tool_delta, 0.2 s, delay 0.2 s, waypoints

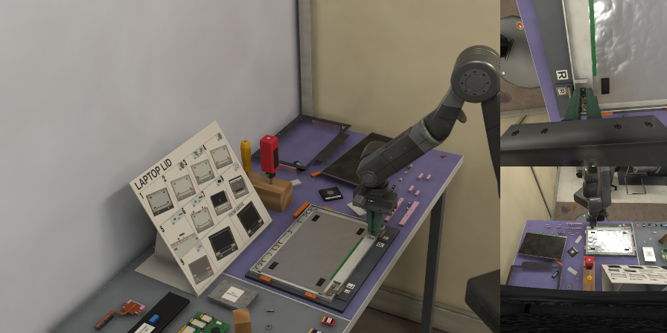R 266 1108 1463, 0 100 0, -84 0 54, 8. Base. Camera 1142, -4 52 86, 100 7 0

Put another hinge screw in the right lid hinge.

R501500499500501500504 B500500500
